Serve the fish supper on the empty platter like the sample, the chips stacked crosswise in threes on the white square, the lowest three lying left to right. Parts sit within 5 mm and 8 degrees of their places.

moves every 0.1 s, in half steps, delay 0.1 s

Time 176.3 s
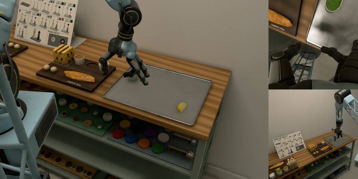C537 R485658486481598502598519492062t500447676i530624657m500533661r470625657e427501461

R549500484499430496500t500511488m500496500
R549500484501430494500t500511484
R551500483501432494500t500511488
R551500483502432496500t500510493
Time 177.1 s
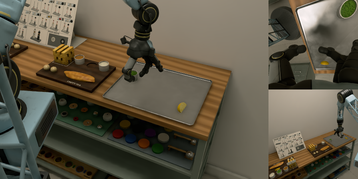C537 R506658479492599491562512578037t500465661i530624658m500525659r470624658e440503458

R553502482503430498500i500501499m500503501r500501499
R554504481503430498500
R554506481503430498500t500503500
R558506479506430498500t500503500m500499500r500503497
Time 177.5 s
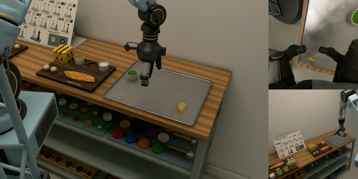C537 R516659476498600491517510598037t500467658i530623659m500527660r470622659e449502454

R562506478506432498500t500504499i500500499m500495498r500500499
R564508477506432501500t500501500i500502498m500499500r500502498
R565512479504430502500t500501500i500504496m500501501r500505496e566506462
R570516475506430501500i500505496r500505496e572512460
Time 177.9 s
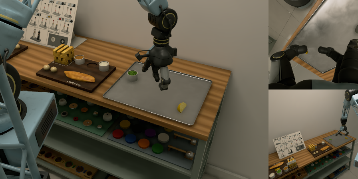C537 R529661472501600494469506595032t500470658i530620661m500525659r470620661e461501446

R575522472506430501500t500501500i500505496
R578534473504434502500i500504496m500501500
R581550473504440502500i500501498
R563560480503456501500i500502498
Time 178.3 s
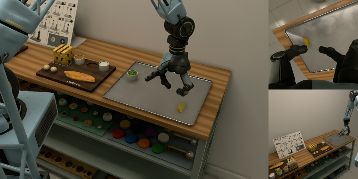C537 R544666467502600497429503570034t500470658i530623659m500527660r470623658e477505438

R537562487503476501500i500504496
R512546497502490499500i500505496r500502498
hold
hold
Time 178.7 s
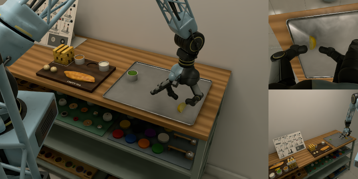C537 R551677465501600499418502557034t500470658i530623658m500528660r470623658e490514434

Ri500501499
hold
R500504500
R498512501500494500500
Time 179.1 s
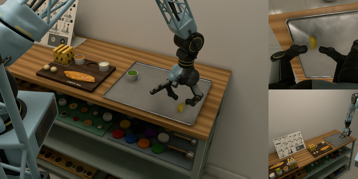C537 R551677465502600499418502558034t500470658i530625656m500528660r470623659e490514434

R498522501500490500500
R498530501500492500500
R500532500
R500528500
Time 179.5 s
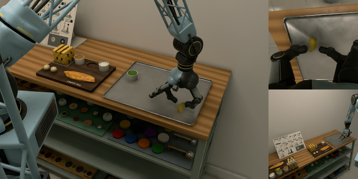C537 R551682465502600499416502554034t500470658i530625656m500528660r470623659e492516435

R500524500
R499516498
R500510500
hold
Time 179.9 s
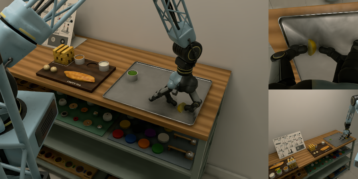C537 R551685465502600499416502554034t500470658i530625656m500527659r470623659e494520436

hold
hold
Rt500504500m500497501
Rt500505500m500496501
hold
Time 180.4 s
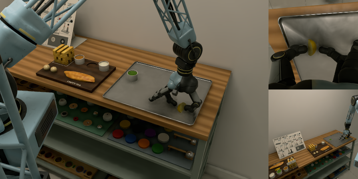C537 R551686465502600500416502554031t500472658i530625656m500526659r470623658e494520435

Rm500496501
Rt500503500m500496501
Rm500496501
Rt500503500m500496501
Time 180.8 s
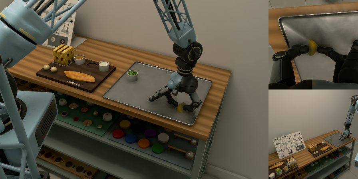C537 R551686465502600500416502554023t500475658i530625656m500521659r470623658e494520435

Rt500503500m500496501
Rt500499500m500501501
Rt500500499i500498502m500498499r500500499
Rt500502498i500494505m500496498r500497503
Rt500502499i500493506r500494505
R500502500i500492506m500496499r500493506
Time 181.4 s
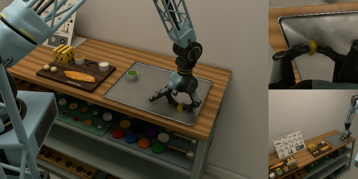C537 R551686465502600500416501554020t500476657i530624658m500520659r470622659e494520435

R500500500i500492506r500492506
R500496500t500503500i500492506r500492506
R502496499i500492506r500493506
R502496499t500503499i500492506m500496499r500492506
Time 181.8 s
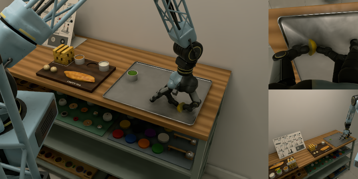C537 R550685465501600500416501554019t500477657i530619662m500518659r470619662e495519435

R502494499t500503499i500492506m500495499r500492506
R500492500t500503499i500492505r500492506
R500492500t500504499i500492505m500495498r500492505
R500490500i500492505m500495498r500494504
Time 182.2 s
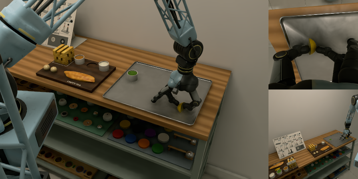C537 R551684465501600500416501554016t500478657i530612667m500517659r470613667e494518435

R500486500i500492505
R499474498i500492505r500494503
R498458501t500504499i500492504m500494498e477474498
R485440510500502500500i500494503r500496502e461460499
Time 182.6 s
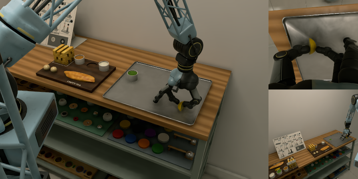C537 R551681465502600499416502554016t500478658i530603672m500517660r470606671e492516434

R462426523500508500500i500495502m500494497r500495503
R433430540497518499500t500504498i500496502r500495503
R406444557497526499500
R391466567497534499500
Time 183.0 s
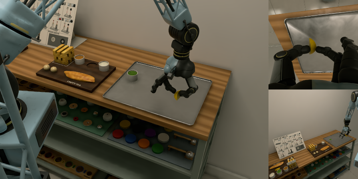C537 R544668469502600499419502558015t500479658i530596676m500517660r470600675e482507435

R386478568497540499500
R388484567497544499500
R391490567497546499500e405490556
R393494566497548499500e405496556
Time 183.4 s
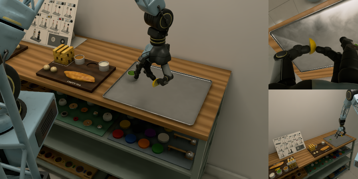C537 R522662482503600497437504578015t500479658i530595677m500517660r470598676e463501444

R393496566497550499500e405500553
R392498564497550499500
R390500565497552499500
R388500567496552501500
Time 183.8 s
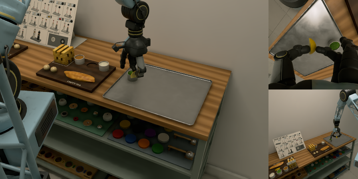C537 R500661495502600495467505594015t500479658i530595677m500517660r470598676e444500455

R386500570496552501500
R386502570498552501500
R383506570498552501500e407522533
R383506570498550501500
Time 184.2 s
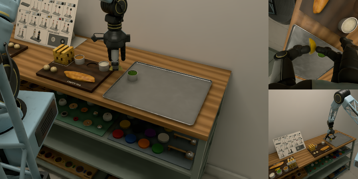C537 R478661509500600492503508600015t500479658i530595677m500517660r470598676e426503462

R381510571498544501500
R386514571498538501500
R398524560498530501500
R414534552498522501500
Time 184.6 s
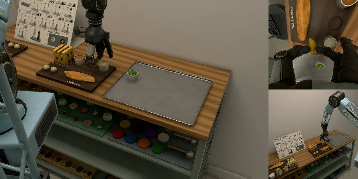C537 R454663522497600491534509593015t500479658i530595677m500517660r470598676e408508468

R448546530501512502500
R481550510501506502500
R500536500
hold
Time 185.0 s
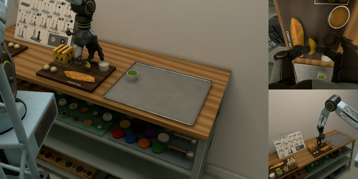C537 R442672529496599491544510589015t500479658i530595677m500517660r470598676e402516474

hold
hold
hold
hold
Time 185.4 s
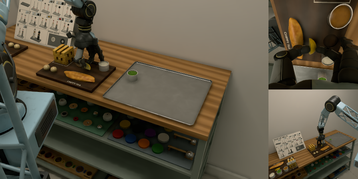C537 R442673529495599491544510589015t500479658i530595677m500517660r470598676e403517474

R503510501t500503499r500501499
R504522499i500503499r500502499e496516512
R503528501t500502499i500505497m500495497r500503498e495520515
R500524500i500507496r500504497e498516511
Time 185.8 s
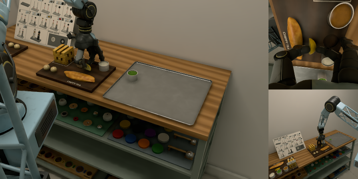C537 R443675530495599491544510589015t500479658i530595676m500517660r470598675e403518476

R499518498i500508496m500496498r500505497e503512508
R500518500t500502499i500508496r500506496e504512509
Ri500506497r500506497e504514509
Ri500504498r500504497
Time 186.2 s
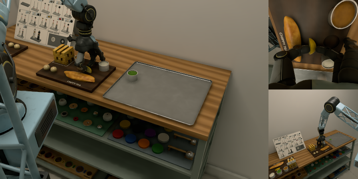C537 R443678529496600494545507589015t500478658i530606671m500517660r470605671e402519476

Ri500502498m500497498r500502499
Ri500501499r500501500
Rr500501500
Rt500501500m500498499r500499500
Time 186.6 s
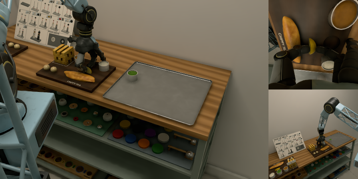C537 R443679530496600492544509589015t500478658i530611667m500517660r470612667e403520477

R502498499t500500501i500499501m500499500
Rt500499500m500501500
R500500500
Rt500498499m500503500
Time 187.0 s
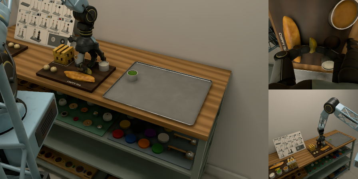C537 R443679530495600491544510589015t500479659i530612667m500517660r470612666e403520477

R499502498t500498500r500499501
R499498498t500495500i500500501m500506500r500500501
R499492498i500506496r500503498
R500480500i500510492r500507495
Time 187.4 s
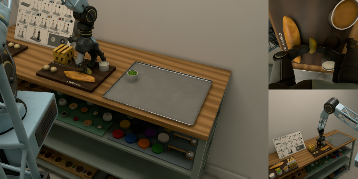C537 R443679529495600491544510589020t500476658i530612667m500520660r470613666e403520477

R501468502r500510492
R501450502i500507494m500501500r500509493
R500430500i500505496r500506495
R500420500
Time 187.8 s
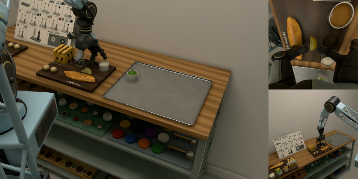C537 R443673530495600491544510589028t500473658i530621660m500524660r470621660e402517475

R500422500
R500444500r500501499
R500472500
Rt500501500
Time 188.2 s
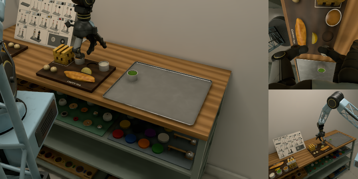C537 R443659529495600492544510589028t500473658i530625657m500524660r470624657e401508467

hold
hold
hold
Rt500492507m500508507
Rt500475518m500528518
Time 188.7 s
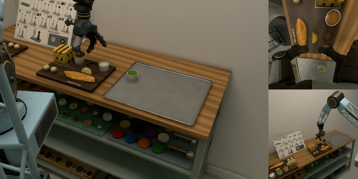C537 R443658530495599491544510589028t500473658i530625657m500524660r470624657e401508467

Rt500451520m500551519
Rt500445512m500556510
hold
Rt500478498m500520497
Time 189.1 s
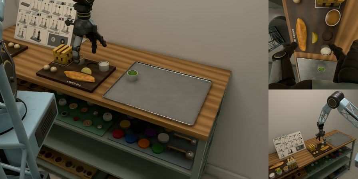C537 R443658530495599491544510589130t500425679i530625657m500578680r470624657e401508467

Rt500488497
hold
R502498499t500498499m500498500
R502490499t500504499m500494500
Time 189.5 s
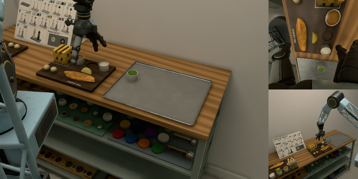C537 R443658530495599491544510589152t500409676i530625657m500590678r470624657e401508467

R503482501499502498500t500508500m500491500
R513480498t500510500m500490500
R526482495500504500500t500510500m500490500
R544488490502508499500t500509500m500489500e515494497
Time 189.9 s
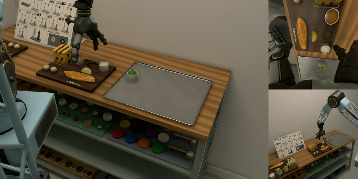C537 R444655529496599491545510589138t500418677i530625657m500579678r470624657e400507466

R554492488503512498500t500507499m500489500e519496500
R563496487503514498500t500506499m500489500e524498501
R568496486503518498500t500506499m500489500e530498502
R574496485505520497500t500507500m500489500e530500502
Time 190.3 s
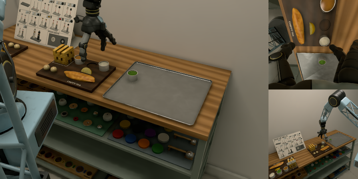C537 R455653527496600493553508585116t500426676i530625657m500566678r470624657e405506466

R574498485505522497500t500508500m500488500e530500502
R571500484505522497500t500509500m500488500e528502503
R571500484505522497500t500509500m500488500e528504503
R571502484504522495500t500509500m500489500
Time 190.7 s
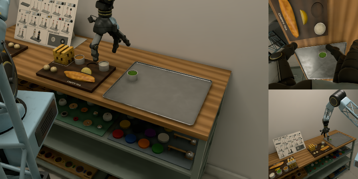C537 R470653524497600497565504576094t500434676i530625657m500552678r470624657e411506466

R574504485504524495500t500509500m500495500
R572508486504522495500t500509500m500495500
R571514484504520495500t500510500m500495500
R567520485504518495500t500509500
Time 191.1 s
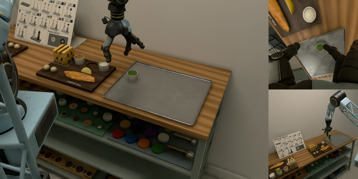C537 R484654521500600500576500565077t500444676i530625657m500544678r470624657e417507467

R563526487502514496500t500510500m500497500
R551532490502510496500t500501500m500498500
R541540492501508497500t500501499i500498502m500496499r500496503
R524542493t500502500i500500499m500500499r500501500
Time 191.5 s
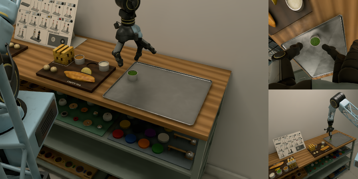C537 R496660519502600501582498557065t500452676i530625657m500540678r470624657e424511470

R516540495502502499500t500505500m500501500
R508534497i500501499e512520514
R504528499t500501500m500499500
R498518501t500501500i500502498m500496500r500496504
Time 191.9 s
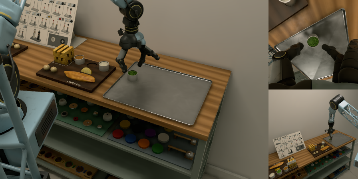C537 R499667518503600502583497556062t500455676i530621661m500540678r470625657e428516473

Ri500503497m500499500r500499500
Rt500502500i500504496m500501500
Ri500505496r500502498
Rt500502500m500502500
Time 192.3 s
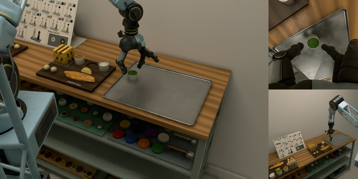C537 R499669518503600502583497556060t500455676i530621661m500539678r470623658e428518474

R500508500i500504496
R500524500i500501499
R501538502
R501540502
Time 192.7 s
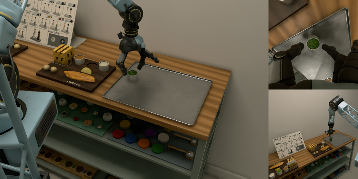C537 R499672518503600502583497556060t500457676i530625657m500540678r470625656e429519475

R500532500
R500522500
R500512500
hold
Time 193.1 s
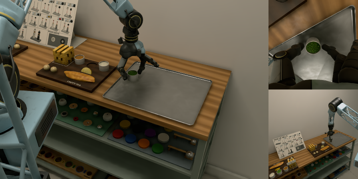C537 R499678519503600502583497556060t500457676i530624657m500540678r470625656e431523477

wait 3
Rt500502500m500499500
Rt500505500m500495500
Rt500505500
Rt500505500m500495500
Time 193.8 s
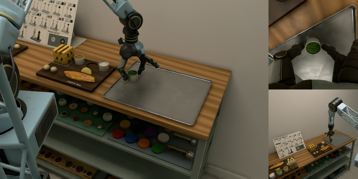C537 R499678519503600502583497556056t500459676i530624657m500538678r470625656e431523478

Rt500506500m500495500
Rt500506500m500495500
Rt500501500m500499500
Rt500504499i500497503m500494499r500496504
R500498500i500493506m500492498r500493506
R500480500t500506498i500493506m500491498r500493506
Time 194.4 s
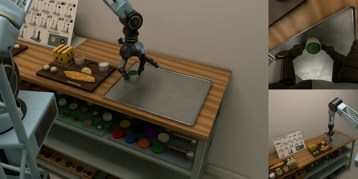C537 R499678519503600502583497556049t500463676i530624657m500535678r470625657e431523478

R495456503i500492506r500492506
R473430513i500492506r500492506
R447418525i500492506r500492506
R417430541i500492505r500492505e420466484
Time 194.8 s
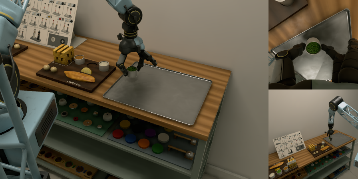C537 R497671520503600502583496556047t500463676i530615665m500534678r470615664e428518475

R395452552i500494504r500492505e408480491
R381476559
R378488562t500505499i500495502r500493504
R378500559
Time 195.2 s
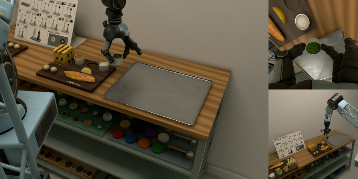C537 R478660529503600502583496556047t500463676i530607670m500534678r470606671e411513472

R381510559
R389522554i500497502r500497501e432528514
R407532544
R441542530
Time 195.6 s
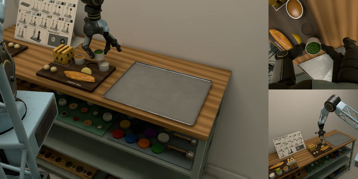C537 R454662541503600502583497556047t500463676i530602672m500534678r470601673e397516474

R469546515
R492532506
R498512501
hold
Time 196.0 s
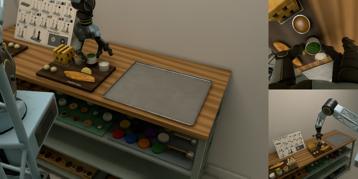C537 R446670545503600501583497556047t500463676i530600674m500534678r470599674e392522477

hold
hold
R498510501
R497520499
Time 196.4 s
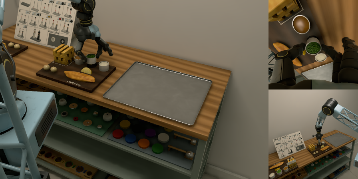C537 R446670545503600502583497556047t500463676i530600674m500534678r470599674e392522477

R497526499
R500522500
R502514499
R502510499
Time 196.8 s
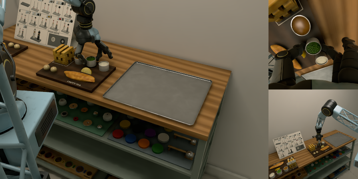C537 R445674545503600502583497556047t500463676i530600674m500534678r470599674e393524479

R500504500
hold
hold
Rt500503500m500496499
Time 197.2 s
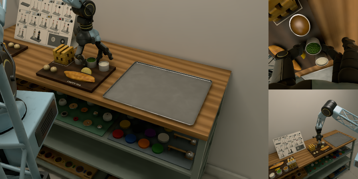C537 R446675545503600502583497556047t500463676i530600674m500534678r470599674e393525479

Rt500501500m500500501
Rt500499500m500501500
hold
Rt500498500m500501500
